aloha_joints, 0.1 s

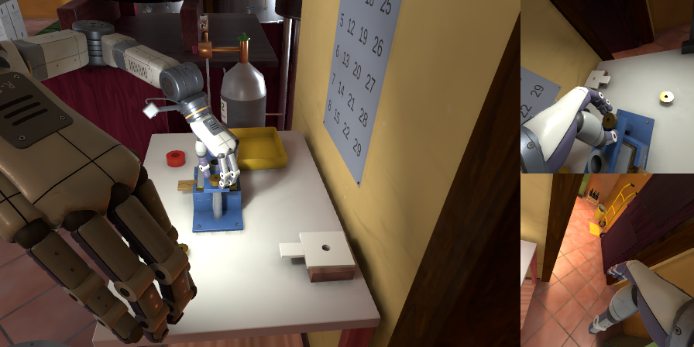R joints 97 13 -57 79 55 -106 52, 624 -35 399, 0 0 -100, 100 0 0, 96, tips 15 -12 123, 21 106 124, 4 106 125, -13 107 122, -28 104 102. L joints 106 98 -112 117 82 -50 5, 446 435 125, -1 0 -100, -96 26 1, 38, tips 15 -20 125, 23 -73 125, 6 -73 125, -10 -40 66, -22 -39 60. Torso joints 639. Base. Camera 785 -161 598, -30 77 -56, 92 38 3
[1.858, 1.716, -1.952, 2.045, 1.431, -0.867, 0.094, 0.39, 0.015, -0.020, 0.125, 0.023, -0.073, 0.125, 0.006, -0.073, 0.125, -0.010, -0.040, 0.066, -0.022, -0.039, 0.060, 1.687, 0.225, -0.991, 1.372, 0.953, -1.849, 0.904, 1.00, 0.015, -0.012, 0.123, 0.021, 0.106, 0.124, 0.004, 0.106, 0.125, -0.013, 0.107, 0.122, -0.028, 0.104, 0.102, 0.639, 0.000, 0.000, 0.000]

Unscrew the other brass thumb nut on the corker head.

[1.847, 1.662, -1.944, 1.883, 1.846, -0.921, -0.574, 0.39, 0.015, -0.020, 0.125, 0.023, -0.073, 0.125, 0.007, -0.073, 0.125, -0.010, -0.040, 0.066, -0.021, -0.039, 0.060, 1.687, 0.225, -0.991, 1.371, 0.953, -1.848, 0.903, 1.00, 0.015, -0.012, 0.123, 0.021, 0.106, 0.124, 0.004, 0.106, 0.125, -0.013, 0.107, 0.122, -0.028, 0.104, 0.102, 0.639, 0.000, 0.000, 0.000]
